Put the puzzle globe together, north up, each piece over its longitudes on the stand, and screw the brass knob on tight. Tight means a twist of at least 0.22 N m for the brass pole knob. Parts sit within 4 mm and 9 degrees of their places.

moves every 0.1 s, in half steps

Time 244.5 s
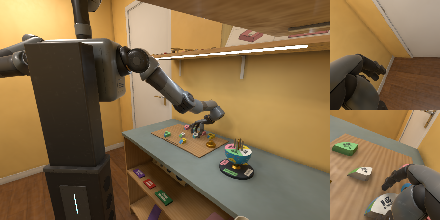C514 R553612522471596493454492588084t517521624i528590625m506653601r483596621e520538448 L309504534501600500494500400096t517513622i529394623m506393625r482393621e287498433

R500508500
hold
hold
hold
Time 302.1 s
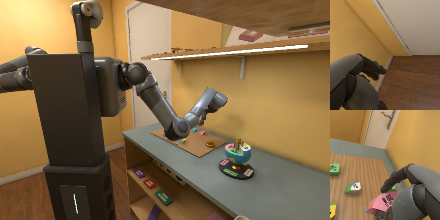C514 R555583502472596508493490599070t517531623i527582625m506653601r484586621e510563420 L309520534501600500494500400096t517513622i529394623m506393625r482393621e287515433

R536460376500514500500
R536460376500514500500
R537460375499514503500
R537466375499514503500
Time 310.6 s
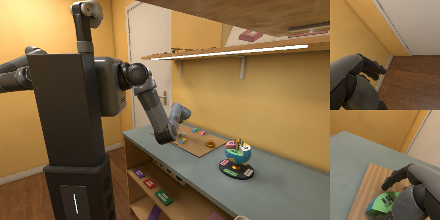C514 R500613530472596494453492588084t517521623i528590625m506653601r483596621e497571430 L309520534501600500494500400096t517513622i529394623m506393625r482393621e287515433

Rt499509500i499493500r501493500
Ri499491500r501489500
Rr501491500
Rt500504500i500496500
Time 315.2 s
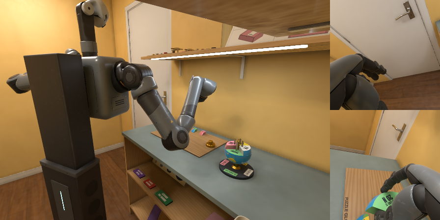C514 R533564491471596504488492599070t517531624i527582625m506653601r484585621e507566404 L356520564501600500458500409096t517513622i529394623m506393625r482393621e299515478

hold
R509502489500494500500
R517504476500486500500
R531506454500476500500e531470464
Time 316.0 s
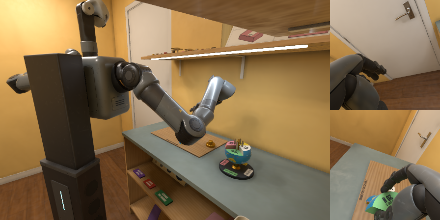C514 R547567470472596493453492588070t517531624i527582625m506653601r484585621e521549388 L356520564501600500458500409096t517513622i529394623m506393625r482393621e299515478

R570512401500446500500e555390464
R572512400500446500500e550388480
R571510398500446500500e545392498
R571506398500446500500e539402514
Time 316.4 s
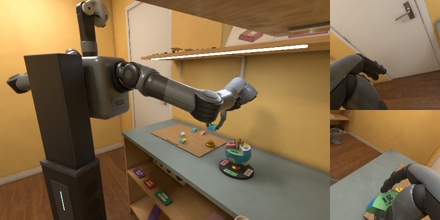C514 R563570447476596483422491562070t517531624i527582625m506653601r484585621e532525383 L356520564501600500458500409096t517513622i529394623m506393625r482393621e299515478

R572502400500446500500e534414528
R566502406499450498500e528434534
R556504420499456498500e516450530
R541506440499466498500e515464529
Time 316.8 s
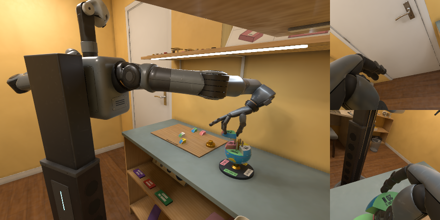C514 R578571427484596476405491529070t517531624i527582625m506653601r484585621e538510390 L356520564501600500458500409096t517513622i529394623m506393625r482393621e299515478

R526508460499478498500e508472519
R514508481499488498500e505484511
R504506495e503490508
hold
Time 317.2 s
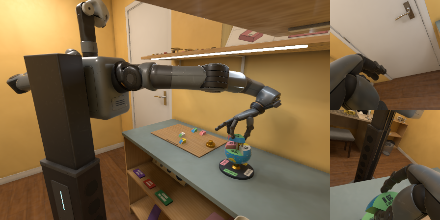C514 R582572421487596474402492519070t517531624i527582625m506653601r484585621e539506393 L356520564501600500458500409096t517513622i529394623m506393625r482393621e299515478

hold
R500502500
hold
hold
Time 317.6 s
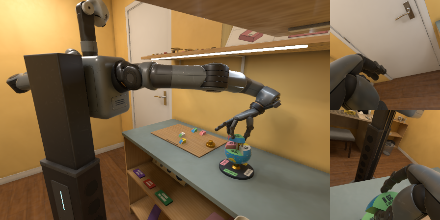C514 R582572421487596474402492519070t517531624i527582625m506653601r484585621e539506393 L356520564501600500458500409096t517513622i529394623m506393625r482393621e299515477

R500504500502500503500
R500508500505500507500
R500510500505500507500e501502509
R500510500505500504500e505496511
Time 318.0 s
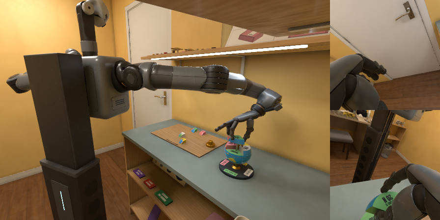C514 R582574421483596477402488518070t517531624i527582625m506653601r484585621e540507394 L356520564501600500458500409096t517513622i529394623m506393625r482393621e299515477

R502510499
R500510500501500502500
R498516501
R500522500500502500500
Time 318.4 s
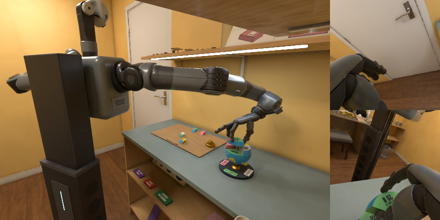C514 R582577421482596478403486519070t517531624i527582625m506653601r484585621e540509396 L356520564501600500458500409096t517513622i529394623m506393625r482393621e299515478

R500528500500504500500
R500526500
R500520500500502500500
R500510500
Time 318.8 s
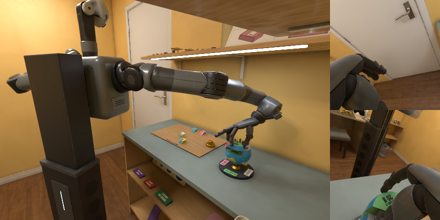C514 R582582421482596479403486521070t517532624i527582625m506653601r484585621e540512397 L356520564501600500458500409096t517513622i529394623m506393625r482393621e299515478

R500504500
hold
hold
Rt499485499i501510500r499513500
Rt499480498i501514499r498516499
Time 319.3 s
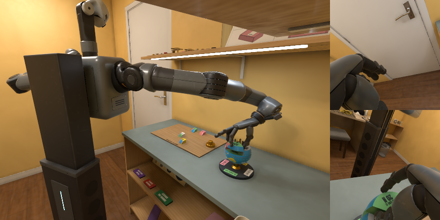C514 R582583421482596479403486521076t517527623i527586625m506653601r483591622e540513397 L356520564501600500458500409096t517513622i529394623m506393625r482393621e299515478

Rt500479498i502517498r498516498
Rt500485498i500504500r499505499
Rt499489500i500495501r500497501
Rt497492500i499492501r501495501
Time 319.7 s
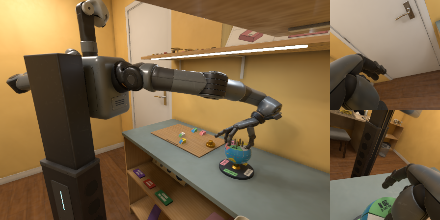C514 R582582421482596479403486521096t517509621i528593625m506653601r483598621e540513397 L356520564501600500458500409096t517513622i529394623m506393625r482393621e299515478

Rt496495500i499494500r500496501
Rt494497500r500498500
Rt494498499i500499500
Rt495499499r500499500
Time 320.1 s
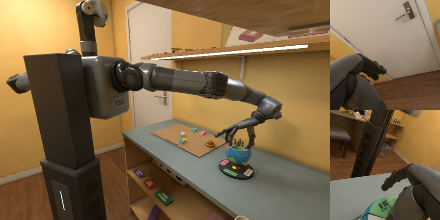C514 R582582421482596478403487521096t512507621i527589625m506653601r483595621e540512397 L356520564501600500458500409096t517513622i529394623m506393625r482393621e299515478

R500504500
Rt500498500
R498502501t503498501
R498496501t506498501
R500486500t507498501
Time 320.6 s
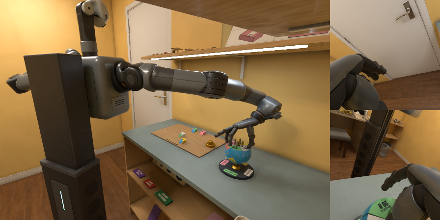C514 R582582421482596479403487521096t514505621i527589625m506653601r483595621e540512396 L356520564501600500458500409096t517513622i529394623m506393625r482393621e299515478

R502472499t503499500
R500460500t498500500
R498454501i500501500
R499456498t497500500e501466494
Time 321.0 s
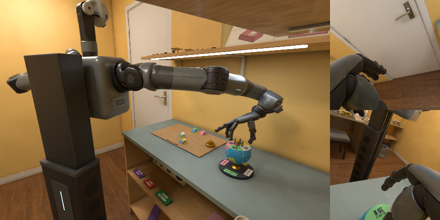C514 R582574421482596479403487521096t516504621i527589625m506653601r483595621e540507395 L356520564501600500458500409096t517513622i529394623m506393625r482393621e299515478

R499468498e499470498
R500480500e500482500
R500490500e500492500
Re500498500
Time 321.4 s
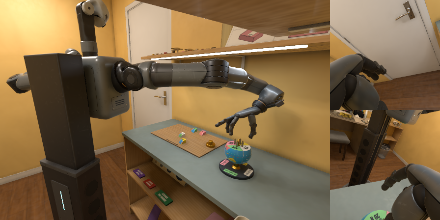C514 R582569421482596479403486521096t514504621i527590625m506653601r483595621e540502394 L356520564501600500458500409096t517513622i529394623m506393625r482393621e299515478

R500500500
hold
hold
Rt500498500i500503500m500494506r500499500
Rt501495501i501508500m500457523r501484498
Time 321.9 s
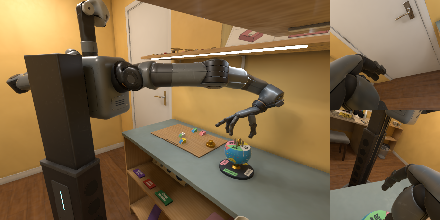C514 R582569421482596479403486521096t514504621i528590625m506652603r483595621e540503394 L356520564501600500458500409096t517513622i529394623m506393625r482393621e299515478

Rt502489502i501512500m500411510r504456481
Rt502486501i501512499m500405472r504449457
Rm500438454r502466452
Rt501494499r500488470
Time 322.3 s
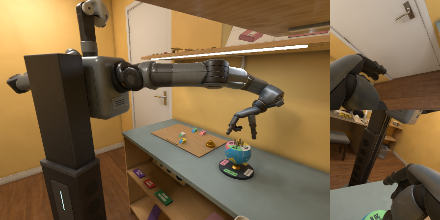C514 R582569421482596479403486521070t516489623i529605624m506548590r487541581e540503394 L356520564501600500458500409096t517513622i529394623m506393625r482393621e299515478

Rr500498489
Rm500499494r500500494
hold
hold
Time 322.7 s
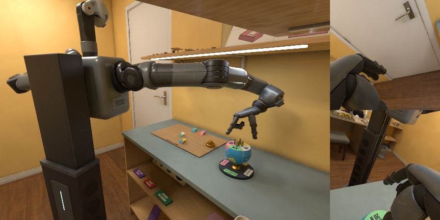C514 R582569421482596479403486521071t517487622i529605624m506544576r487540567e540503394 L356520564501600500458500409096t517513622i529394623m506393625r482393621e299515478

hold
hold
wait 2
R495500513502502499500t500508502i500498501
R488500528502506496500t500514502i499492501
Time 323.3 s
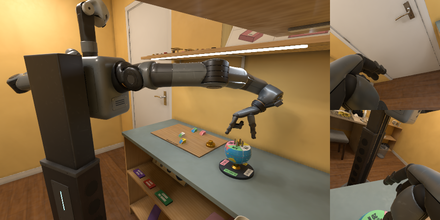C514 R581569423482596480403487522066t517491623i529603624m506544575r487540567e540502394 L356520564501600500458500409096t517513622i529394623m506393625r482393621e299515478

R475498549504512492500t500516499i499489501
R464498571509518492500t500512495i499488499
R454500592509522489500t500511489i499489494
R448504608510524486500t500511486i499488488
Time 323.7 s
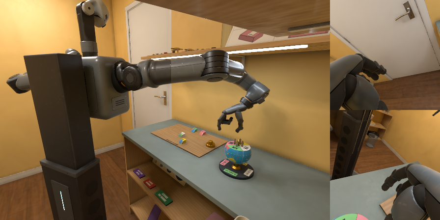C514 R573569440488598486406493534039t517510616i527586622m506544575r487540567e539496392 L356520564501600500458500409096t517513622i529394623m506393625r482393621e299515478

R445512613511526485500t500504493i499489485
R445522611511526485500t500503494i500497493
R447532610510526486500t500499500i500500499
R448542608509526484500t500505498i500498501m500500499r500500499e506516508
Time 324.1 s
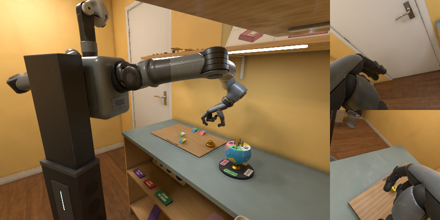C514 R561575465497600494414501552032t517514609i527580612m506544575r487540567e538493392 L356520564501600500458500409096t517513622i529394623m506393625r482393621e299515478

R448548608508526483500t500501498i500498497m500500499r500501500e509528513
R450548610508524483500t500503499i500497499r500500499e509548513
R448550608508524483500t501507499i500494498m500500497r500500497
R448550608508524483500t500499500i500500499m500500501r500500501
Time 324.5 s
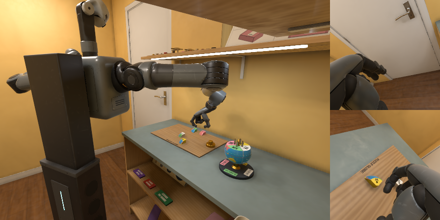C514 R550586488509600497426509567023t518519608i526574610m506544573r487540565e540504396 L356520564501600500458500409096t517513622i529394623m506393625r482393621e299515478

R447550610506524481500
R446550612506524481500m500500502r500500502
R448550611505524482500
R448550608504524481500
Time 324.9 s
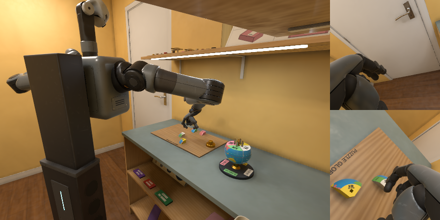C514 R539597512521598496441516579029t517515608i527577609m506544575r487540567e541520408 L356520564501600500458500409096t517513622i529394623m506393625r482393621e299515478

R453542598502522482500
R460534583503518486500
R472526558502512489500
R483518536502508492500
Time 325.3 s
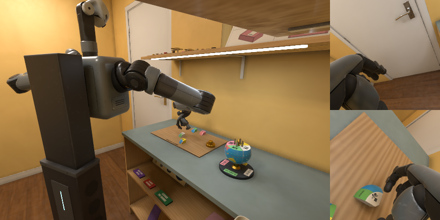C514 R532604528529595494452520586029t517515608i527577609m506544575r487540567e537533423 L356520564501600500458500409096t517513622i529394623m506393625r482393621e299515478

R491508516
R498502504
hold
hold
Rt502506503r500496502
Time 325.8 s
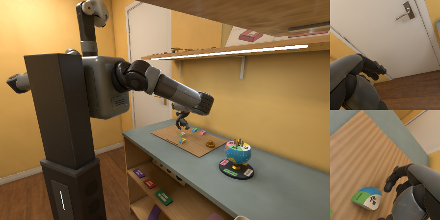C514 R531605529530595494454520586029t517515608i527577609m506544575r487540567e536535425 L356520564501600500458500409096t517513622i529394623m506393625r482393621e299515478

Rt503511502r500501507
Rt502510502r500502509
Rt501505502r500503509
Rr500504509
